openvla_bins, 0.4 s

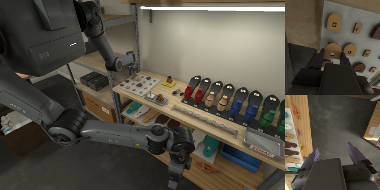R 132 313 553, 4 81 59, -36 56 -75, 94. L -103 -198 1376, 4 81 59, 82 31 -48, 52. Base. Camera 699, -4 -81 -59

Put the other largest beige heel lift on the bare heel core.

128 128 128 128 128 128 255 160 154 75 127 129 130 114 128 128 128
